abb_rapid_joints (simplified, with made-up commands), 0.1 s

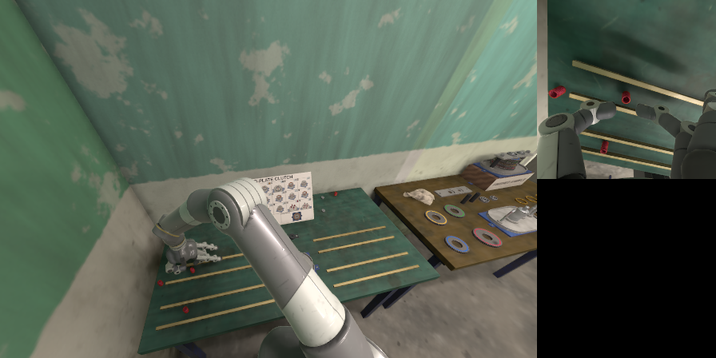R joints -42 53 20 85 -36 53 118, 413 515 49, 0 0 -100, 47 -88 0, 29, tips 0 -28 157, 30 123 158, 0 24 159, -30 124 158. Torso joints 804. Base. Camera 26 159 865, 78 2 -63, 3 -100 0
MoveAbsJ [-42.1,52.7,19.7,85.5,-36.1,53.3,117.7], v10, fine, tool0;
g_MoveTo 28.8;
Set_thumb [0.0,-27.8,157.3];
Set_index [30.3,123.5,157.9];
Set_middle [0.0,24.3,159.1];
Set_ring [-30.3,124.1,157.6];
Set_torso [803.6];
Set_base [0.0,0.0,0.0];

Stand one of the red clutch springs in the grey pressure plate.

MoveAbsJ [-42.6,54.7,19.0,85.3,-35.9,51.1,118.8], v150, fine, tool0;
g_MoveTo 18.6;
Set_thumb [0.0,-21.8,155.3];
Set_index [30.3,118.5,161.9];
Set_middle [0.0,15.3,156.1];
Set_ring [-30.3,121.1,160.6];
